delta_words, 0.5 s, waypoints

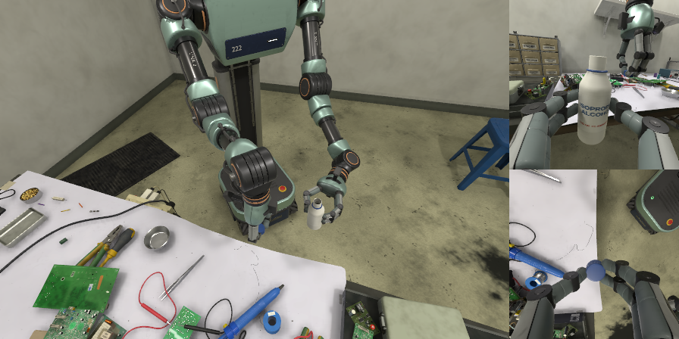R -19 549 306, 1 100 2, 31 -2 95, 17, tips 0 -17 144, 12 18 146, -12 16 145. L 144 580 369, -57 0 -82, -82 0 57, 36, tips 0 27 145, 12 -26 146, -12 -27 146. Camera 688, -4 72 69, 100 6 0

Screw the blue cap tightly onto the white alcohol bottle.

R right 100 up 52 away 33 tipaway 1 close 15t500515494i500486495m500490496 L right 0 close 15t500474490i500522493m500523492
